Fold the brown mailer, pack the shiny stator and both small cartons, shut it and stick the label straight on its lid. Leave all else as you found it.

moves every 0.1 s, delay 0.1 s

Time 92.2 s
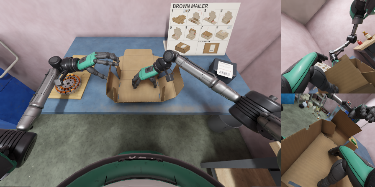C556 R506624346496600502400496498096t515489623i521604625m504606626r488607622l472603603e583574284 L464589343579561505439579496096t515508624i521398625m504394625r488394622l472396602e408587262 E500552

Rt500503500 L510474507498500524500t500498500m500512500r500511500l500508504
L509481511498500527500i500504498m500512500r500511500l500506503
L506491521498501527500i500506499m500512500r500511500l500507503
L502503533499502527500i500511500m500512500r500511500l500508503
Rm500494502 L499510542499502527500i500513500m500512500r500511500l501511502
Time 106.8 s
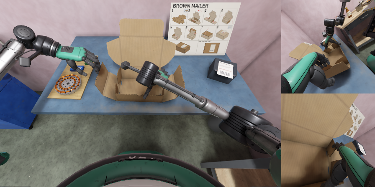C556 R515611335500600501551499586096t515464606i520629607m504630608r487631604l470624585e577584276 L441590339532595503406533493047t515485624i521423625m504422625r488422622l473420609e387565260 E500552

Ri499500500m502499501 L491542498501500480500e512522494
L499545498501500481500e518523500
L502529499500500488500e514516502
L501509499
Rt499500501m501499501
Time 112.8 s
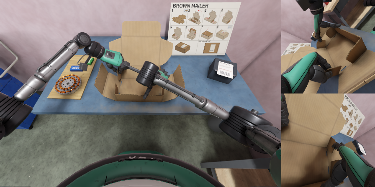C556 R515612335500600500551500586096t515463606i521630607m504630608r487631604l470624584e577584276 L470608359506597524400505509000t515463624i521450625m504449625r487450623l472452609e406570280 E500552

R500493500506501496500 L500501500
R499491500509502495500 L500502500
R498491499510502494500
R498493499507501495500i501500501m499501500 L502502498501497503500
R499497500503501498500 L505503495502492507500
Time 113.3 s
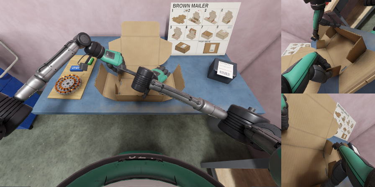C556 R515608336507599512553486584096t515464606i520630606m505630608r487631604l470624584e576583277 L470608359507597524400505508000t515463624i521449625m504449625r487450622l472452609e406570280 E500552

L507504493503490508500
L507505492503490509500
R500500500 L507506491504488509500
L508507490505486508500
L508508489505486506500
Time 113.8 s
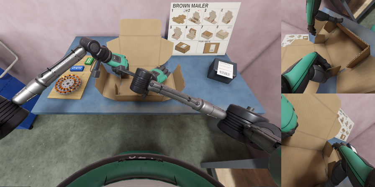C556 R515608336509599514553483583096t515464606i521630607m504631608r487631604l470624584e576583278 L473610356486594530401489488000t515463624i521449625m504449625r488451622l472452609e404570278 E500552

L508509490505487504500
L505508491505490501500
Rt500499500 L503507492504495499500
L501505494503498499500
hold
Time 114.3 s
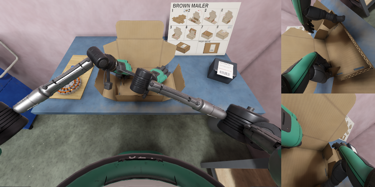C556 R515608336509599514553483583096t515463606i521630607m504631608r487631604l470624584e576583278 L476613352477591535405487470000t515463624i521449625m504449625r488451622l472452609e403573274 E500552

Rt499500501
hold
Rt499501501
Rt500501500
hold
R500500499t499501499
Rt501501499
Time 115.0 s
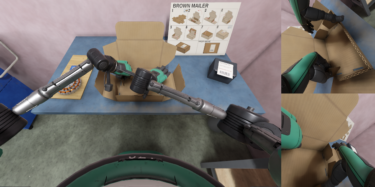C556 R515608336509599514553483583096t514464607i521630607m504631608r487631604l470624584e576583278 L476613351477590536406488470000t515463624i521449625m504449625r488451622l472452609e403574273 E500552

hold
Rt502500500
hold
R501500501499500500500
R504501501497501502500 L500503499
R506503502496502503500t501500501 L500504498
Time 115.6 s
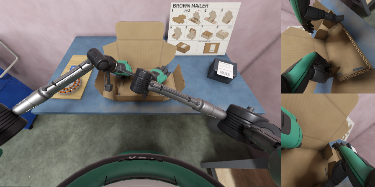C556 R515608335509599514553484583096t515464606i521630607m504631608r487631604l470624584e576583278 L476613351477590536406488470000t515463624i521449625m504449625r488451622l472452609e403574273 E500552

R503505502495503503500 L500506497t501486495m500501499r500503498
R500505502495504503500t501500501
R498504502496503503500 L499504499
R498504502497502502500
R499504502497502502500
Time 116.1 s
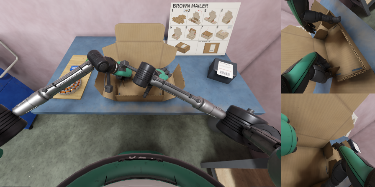C556 R516610336503600505558494581096t514463606i521630607m504631608r487631604l470624584e575584277 L476614351477590536405488470000t515463624i521449625m504449624r487452621l472452609e402574273 E500552

R499503501498502502500 Lm501501500r501501500
hold
hold
R500501501t503500500
L500503500
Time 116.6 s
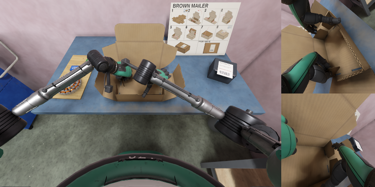C556 R516611336500600502560499580096t514463606i521630607m504631608r487631604l470624584e574585277 L476614351477590536405488470000t515462624i521449625m504449625r488451621l472452609e402574273 E500552

hold
hold
R500503501e501498502 Lt502483493i499510496m500502499r500502499
R500504501 Lm500503499
R500504500 L499502500t500494498i500503499m500501500r500501500
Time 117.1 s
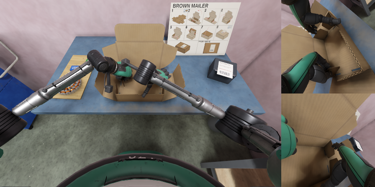C556 R516611336500600502560498580096t515463606i521630607m503631608r487631604l470624584e574584277 L476614351477590536406488470000t515462624i520448625m505449625r488451621l472452609e402574273 E500552

Rm501499500 L498500500t500501500i501500500m500499500r500499500l500499500
Ri500499500 L496498501t500502500i501499500m500498500r500498500l500498500
L495496501t500502500i500498500m500497500r500498500l500497500
L495493500t500502500i500497500m500497500r500498500l500497500
L496490499t500505500i500492500m500493500r500492501l500493500
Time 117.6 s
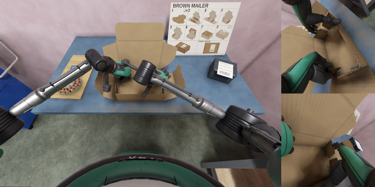C556 R516611336500600502560498580096t515463606i522632606m504631608r487631604l470624584e575584277 L474613350477591535405487470003t514465624i521447626m504447625r487449622l472450609e401574272 E500552

Ri499497502 L498493499t501512500i500486500m500487500r499480501l499486500
Rt501501500 Lt501516500i500484500m500487500r501480499l500479500
Ri498496502 L500500500t500517500i500482500m500483500r501484499l499481501
Rm500498501 Lt500510500m500487500r501490499l500487501
Ri498496503 Lt500503500l501491500
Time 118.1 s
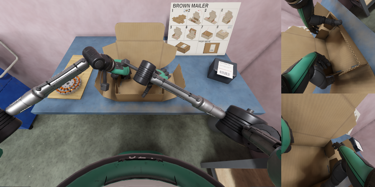C556 R516611336500600502560498580096t515463605i522631606m504631608r487631604l470624584e575584277 L473610350477591535405488470041t515483624i521427626m504428625r488426622l471427610e400573272 E500552

hold
Ri498496503m501499501
Rt501502502i498496503 L500498500
L499487497e495493502
Ri498496503 L497476494498501499500
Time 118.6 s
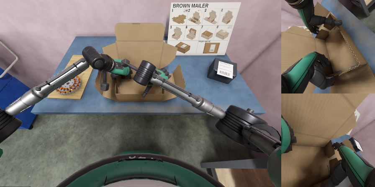C556 R516611336501600502560498580096t515463605i521630606m504630608r487631604l470624584e575584277 L473610350477591535405487470047t515484624i521422625m504422625r488422622l472420609e400572272 E500552

R500504500499502499500 L490474493492505494500
R499505500499503500500 L484476495485510489500
R499505500499503500500i498495503 L481476497482512486500
R499505500499503500500 L481477497482512485500
R499505500t503502501 L476480497484511485500
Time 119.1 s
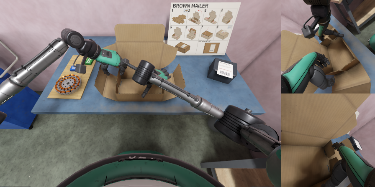C556 R515611336501600502562498579096t514463605i521630607m504630608r487631604l470624584e574584277 L468597346493598521401496484047t515484624i521422625m504422625r488422622l472420609e395566273 E500552

L470484497487509485500
Rt504502501 L462490498492506486500
Rm502500500 L455495498496503486500
Rt505502502 L453501498498501486500
L457508499499500485500
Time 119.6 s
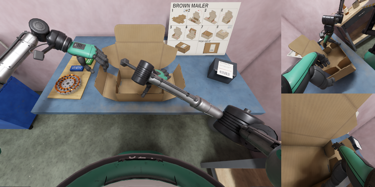C556 R515611336501600502562498578096t513463605i521630607m504630608r487631604l470624584e573584277 L449589343524597502403524497047t515484624i521422625m504422625r488422622l472420609e391564269 E500552

L467519499500500484500
L479530499500500482500
Rt504501501 L490542499500500480500
L498546500500500480500
L501531500500500487500
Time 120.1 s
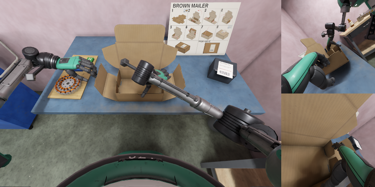C556 R515611336501600502562498578096t515463605i521630607m504630608r487631604l470624584e573584277 L437604342556583502417556498047t515484624i521422625m504422625r488422622l472420609e391571262 E500552

L501511500
hold
hold
Rt502502501 L508509502500501497500
L518514502500501493500
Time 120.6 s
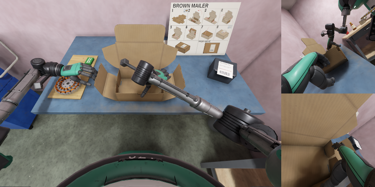C556 R515611336501600502563498578096t516463605i521630607m504630608r487631604l470624584e573585278 L438609342562578503422562498047t515484624i521422625m504422625r488422622l472420609e396575263 E500552

Rt501502501 L528505502500500491500e511509502
L533491501500500491500
Rt501502501m501499500 L534486500
Ri499495504 L531488500500500498500
Rt501502501 L529492501
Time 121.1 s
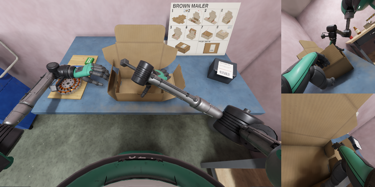C556 R515611336501600502563498578096t516463605i521630607m504630608r487631604l470624584e573585277 L454608342572570502430572499046t515484624i521423625m504422625r488422622l472420609e401580264 E500552

L528495501
L528495501i500499500
Rt501501501m500500501 L527495501500500501500
Ri499495503 L525495501500500511500i500498500e495494503
L522495501499500522500
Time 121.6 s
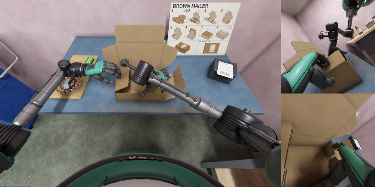C556 R515611336501600502563498578096t515463605i521630607m504631608r487631604l470624584e573585277 L469605342570571501429570499046t515484624i521423625m504422625r488422622l472420609e404582264 E500552

Rt501501500 L515499501499500526500
Rt500501500 L509504501500500523500i500501500
Ri500496503 L504505501500500514500i500501500m499499501
Rm501499500
hold
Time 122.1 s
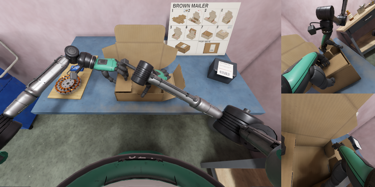C556 R515611336501600503563497578096t515463605i520630607m504631608r487631604l470624584e573585278 L474606342540591501409540498047t515484624i521422625m504422625r488422622l472420609e400575269 E500552

Ri500495502
L500502500
L501508500500500501500
L502515500500500502500
Rt502500500i500496503 L502518500500500503500
L501517500500501503500m501501500
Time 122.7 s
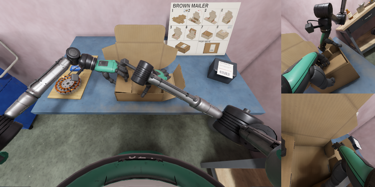C556 R515611336501600502563498578096t514463605i521629607m504630608r487631604l470624584e573585277 L474608342540592501408540498047t515484624i521422625m503422626r488422622l472420609e401576269 E500552

L501515501500501504500
L501514501500500506500t500495500i500503500m501502500r500503500l500502500
Ri500496503 L501513501500501509500t500492500i500504500r500505500l500506500
L500511502500503511500m500503499r500505500
L499509502500503511500t501493499i500504499m500503499r500505500l500505500
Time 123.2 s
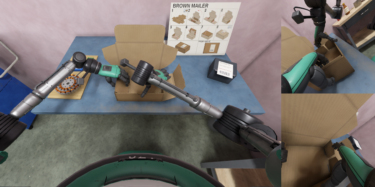C556 R515611336501600502563498578096t515463605i521629607m504630608r487631604l470624584e573585277 L474617342530595501405530499044t515482624i521424625m504423626r488424622l472422609e402576270 E500552

L498507501500502510500t500492499i500505499m500504499r500502500l500503500
L497505501500502509500t500492499i500506500r500502500l500503500
Rt500501500m500501500 L496504501500502509500t500493499i500506500m500503500r500502499
Ri500497503 L496503501500502509500t500493499i500507499m500504500l500503500
L496503501500503509500t500493498i500510498m500506499l500503500
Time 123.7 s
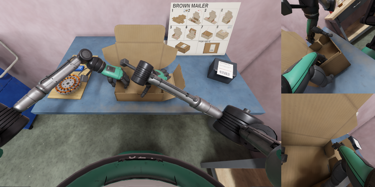C556 R515611336501600502563498578096t515463605i521630607m504630608r487631604l470624584e573585278 L472620343512599500401512504031t516473623i521428625m504427625r488428622l472428609e404574274 E500552

Rm500499500 L496502501500503508500t500493498i500511498m500506499r500501500l500503500
Rt501500500m500499500 L496501501500502506500t500493499i500512498m500506499
L497501500t500494499m500505499l500502500
Lt500493499i500512498m500506499r500501500l500502500
Ri501496502 Lt500491498i499513497m500506499l500503500
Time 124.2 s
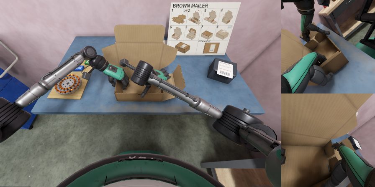C556 R515611336501600503563497578096t515463605i521630607m504631608r487631604l470624584e573585277 L471621343501600500400501508021t516467623i521431625m504431625r488430621l472432609e405572277 E500552

Lt500490497i499514496m500507498r500502500
Lt500488496i499515496m500507498l500503500
Lt501487496i500515496m500507498r500502500
Lt501487496i500515496m500507498r500502500
Lt501485495i500515495m500507498
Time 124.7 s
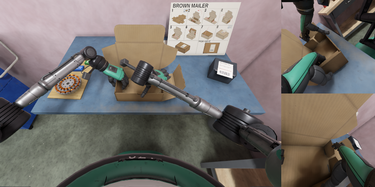C556 R515611336501600503563497578096t515463605i521630607m504630608r487631604l470624584e573585277 L470621342500600500400500508016t515465622i520434625m504434625r488432621l472436609e404572277 E500552

Lt501484495i500516495m500508498r500502500l500501500
Lt501483494i500517494m500508497r500502500
Lt502482493i500518494m501509497r500502500l500502500
Lt502481493i499518494r500502500
Lr500502499
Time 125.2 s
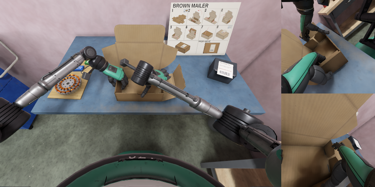C556 R515611336501600503563497578096t515463605i521630607m504630608r487631604l470624584e573585277 L470621342500600500400500507013t515464622i521436625m504436625r488435621l472437609e404572277 E500552

Lt502480493i499518494m500508497r500503499
Lt501481493m500509497l501501500
Lt502477490i499520492m500510496
Lt502476489i499521492m500510495r500502500
Rm501500501 Lt503474488i499522491m500511495l500502500
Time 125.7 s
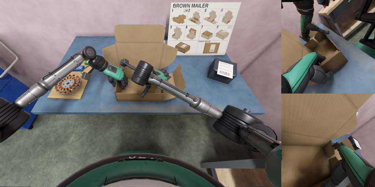C556 R515611336501600503563497578096t515463605i521630607m504630608r487631604l470624584e573585277 L470621343500600500400500507011t515463623i521437625m504438625r488438620l473439609e404572277 E500552

Lt503474488r500502500
Lt503473488r500502500
Ri501497503 Lt503473487i497521491r500502500
Rm500499500
Lt503472487m501510496r500503499
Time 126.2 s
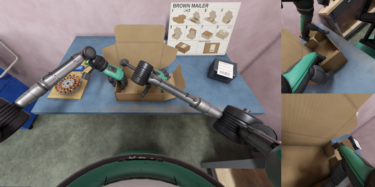C556 R515611336501600503563497578096t515463605i521630607m504631608r487631604l470624584e573585277 L470621343500600500400500507008t515462622i522439625m504439624r488440621l473441609e404572277 E500552

hold
hold
hold
Lt503475488m500509496
Lt503478490i500518493m500508496
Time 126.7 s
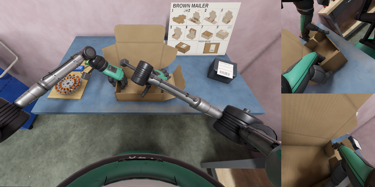C556 R515611336501600503563497578096t515463605i521630607m504631608r487631604l470624584e573585277 L470621342500600500400500508007t515462622i521439625m504440624r488441620l473441609e404572277 E500552

Ri501496502 Lt503476489i500519492m500509496
Lt503473487i499520491
Lr500503499
Li499521491m500509495
hold
Lt504473487
hold
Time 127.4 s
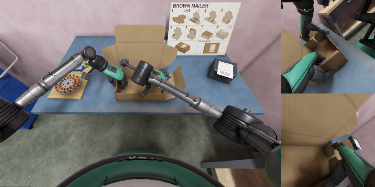C556 R515611336501600503563497578096t515463605i521630607m504630608r487631604l470624584e573585277 L470621342500600500400500508006t515462622i521441625m504441623r488442620l473441609e405572277 E500552

hold
Ri500496503 Lt502477489i498517492m500507497
Lt501480492i498515494m500506498
Lt502475488i499518492m501507497
Rt501501501 Lt503473487
Lt503471486i500521491m501510496r500502499l500502500
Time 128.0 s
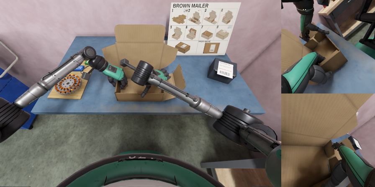C556 R515611336501600503563497578096t515463605i521630607m504630608r487631604l470624584e573585277 L470621342500600500400500508006t515462622i520441624m504441624r488442620l473441609e405572277 E500552

hold
hold
Lt503473487r501502500
hold
Rm501499500
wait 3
R503502499498497500500 Lr500503499
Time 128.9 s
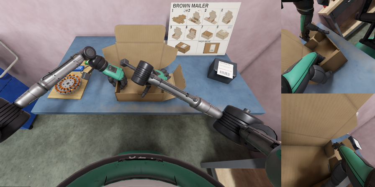C556 R515611336501600503563497578096t514463605i521630607m504630608r487631604l470624584e573585277 L470621342500600500400500508003t515461622i521442625m505443624r488443620l473443609e404572277 E500552

R507498496498490500500
R510494494498484501500
R511491494498482501500
R510487495499484501500i500502499m499501500
R508481496499487501500i500503498
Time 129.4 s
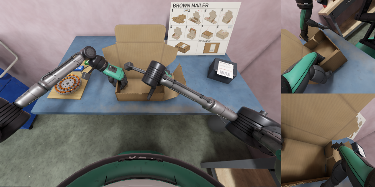C556 R518609334501600501546499589096t515464606i521626610m505630608r487631604l470624584e582583275 L470621342500600500400500508003t515460622i521442625m505443624r488443620l473443609e404572276 E500552

R508478497499488500500i500503498
R508477497500488500500e517487501
R506482498500491500500i500501499
R503491499
hold
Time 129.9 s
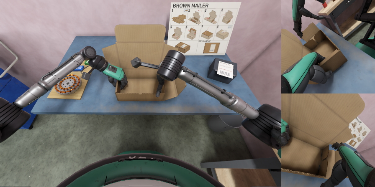C556 R523598332500600500524500597096t516464606i521629607m504631608r487631604l470624584e591577274 L470621342500600500400500508003t515460622i521442625m505443624r488443620l473443609e404572276 E500552

Lt502474488
hold
Rt500501501i500499501
Rt500505506i500494507m500496504r500499501
Rt501512511i500486512m500491508r500493506l500498503
Rt500519514i500481514m500481514r500487511l500494507
Rt500518511i500482510m500480513r500484513l501486514
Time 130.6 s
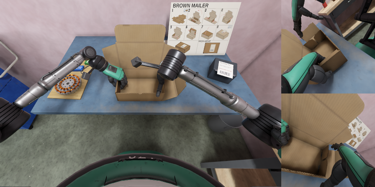C556 R523598332500600500525500597096t516468611i521624613m504627612r487629606l470624585e591577274 L470621342500600500400500508003t515460622i521442625m505443624r488443620l473443609e404572276 E500552

Rt501513507i500488506r500483511l502483514
Rm500492504r500489507
Rr500493504l501493505
Rt499501501l501497502
R493497499501494500500t498507501i500489501m500493500r500492500l501495503
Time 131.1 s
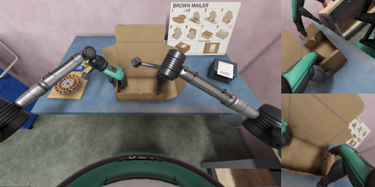C556 R523598332500600500525500597096t517487623i521606624m504607625r487609621l472606601e591577274 L470621342500600500400500508003t515460622i521442625m505443624r488443620l473443609e404572276 E500552

R481492497502484500500t498513501i500484501m500488500r500487500l501491505
R472489495503478500500t499515501i500485501m500488500 Lt501474488r500504498
R469488495504476501500t500511501i500487500m500487500r500489500
R469491494504479501500i500487500m500488500r500488500l500493503
R469494494503484501500m500488500r500488500l500490503
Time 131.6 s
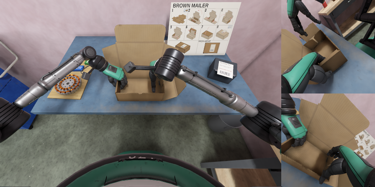C556 R512594330500600504496495600074t515502626i521588625m504593625r487594622l473596606e590576276 L470621342500600500400500508003t515460623i521442625m505443624r488444620l473443609e404572276 E500552

R468497494503490501500t500501498m500489500r500488500l500489502
R468500493503495500500t500507499i500498500m500495500r500495500l500494501e479502510
R468501492502498500500t500510499m500496500r500496500l500496500e477502510
R468501492502499501500t500502500m500499500l500496500e475504509
R468502492502499501500t500508500i500494500m500496500e474505507
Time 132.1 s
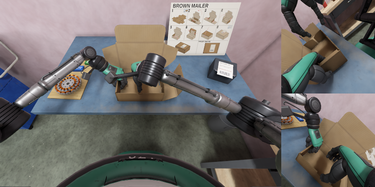C556 R497593327499600509478491597056t515508625i521578625m504579625r488580622l473585609e580577281 L470621342500600500400500508003t515460623i521442625m505443624r488444620l473443609e405572276 E500552

R468502492502499501500t500502500i500499500m500499500l500499500e473504506
R468502493502499501500t500506500i500498500m500499500l500499500e473503505
R468503492502499501500t500502500i500503500m500501500e473502505
R475501494t500505500i500498500m500498500r500496500l500496500
R489500497t500507499i500496500l500496500
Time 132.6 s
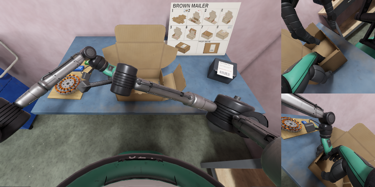C556 R477595323497599513477487596045t515516624i521576625m504577625r488579622l473580609e565579285 L470621342500600500400500508003t515461623i521442625m505443624r488444620l473443609e404572276 E500552

R498500499t500502500i500498500r500498500l500499500
Rt500506499i500498500m500498500r500499500l500499500
R501504500t500499500i500501500m500499500
R500511500
R500513500
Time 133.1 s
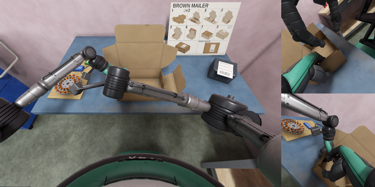C556 R474595322496599513477486596036t515522624i521573625m504574625r488575622l473577609e563579285 L470621342500600500400500508003t515460623i521442625m505443624r488444620l473443609e404572276 E500552

hold
hold
hold
hold
R501507500500499500500
R502514500
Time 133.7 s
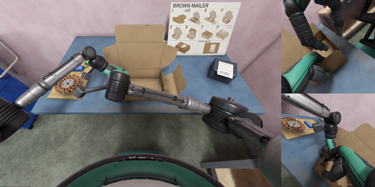C556 R474599322496599513477486596039t515520624i521574625m504574625r488575622l473577609e563580284 L470621342500600500400500508003t515460623i521442625m505443624r488444620l473443609e404572276 E500552

R502514500
R501510500
R500508500
R500507500
R500507499
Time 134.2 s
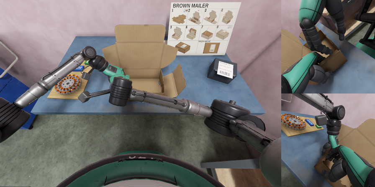C556 R475604323496599513476486596039t515520624i521574625m504574625r488575622l473577609e565582282 L470621342500600500400500508003t515460623i521442625m505443624r488444620l473443609e404572276 E500552

hold
Ri500501501
hold
hold
R501510500
R502514500
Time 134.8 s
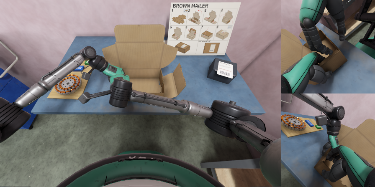C556 R474604323495599515476484596039t515520624i521573625m504574625r488575622l473577609e565582282 L470621343500600500400500508003t515461623i521442625m505443624r488444620l473443609e404572277 E500552

R503517499
R503519499 L500500501500500500500
hold
R502519500496500497500i501502502
Ri501501502
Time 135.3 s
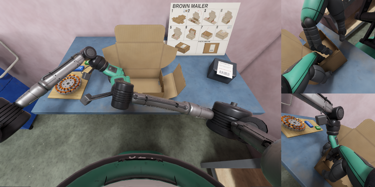C556 R474605323494598517476482595039t515520624i521574624m504574625r488575622l473577609e567583282 L470621343500600500400500507003t515461623i521442625m505443624r488444620l473443609e404572277 E500552

hold
hold
R503519500 Lt501482492i500516493m500507496
R504519500 Lt500488496i500511496m500505498r501503499
Lt500492497i500508497m500503498r501502499
R503519501 Lt500495498i499506498m500502499r501500500
